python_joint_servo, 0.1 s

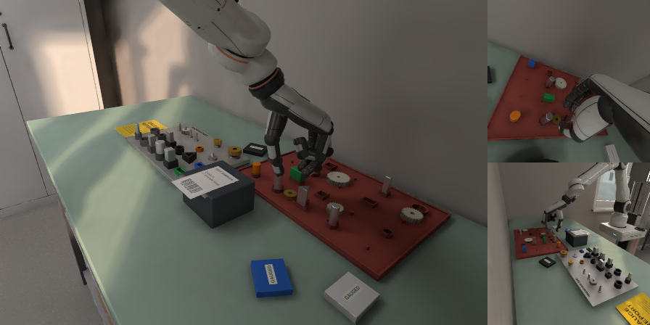R joints -9 24 99 -49 38 54, 727 53 88, -1 0 -100, 90 -43 -1, 36, tips 22 38 177, 33 95 178, 9 95 178, -14 57 94, -30 55 85. Torso joints 479. Base. Camera 278 -320 394, 57 68 -46, 78 -63 3
arm.servo_j([-0.164, 0.412, 1.725, -0.856, 0.658, 0.951])
arm.gripper.move(0.036)
arm.move_thumb(0.022, 0.038, 0.177)
arm.move_index(0.033, 0.095, 0.178)
arm.move_middle(0.009, 0.095, 0.178)
arm.move_ring(-0.014, 0.057, 0.094)
arm.move_little(-0.030, 0.055, 0.085)
torso.move(0.479)
base.move(0.000, 0.000, 0.000)

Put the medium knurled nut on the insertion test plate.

arm.servo_j([-0.166, 0.418, 1.726, -0.867, 0.654, 0.966])
arm.move_thumb(0.022, 0.037, 0.177)
arm.move_ring(-0.014, 0.057, 0.093)
arm.move_little(-0.030, 0.055, 0.084)
